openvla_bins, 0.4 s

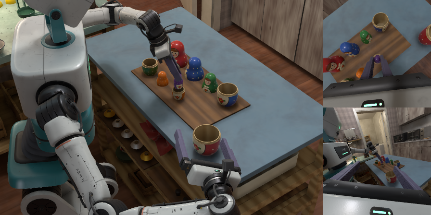R 108 88 1327, -15 -59 80, 92 20 32, 128. L 61 -122 1824, 40 69 60, 3 65 -76, 24. Camera 1214, -3 -76 -65

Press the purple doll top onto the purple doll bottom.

128 128 128 128 128 128 255 128 130 130 128 128 128 25
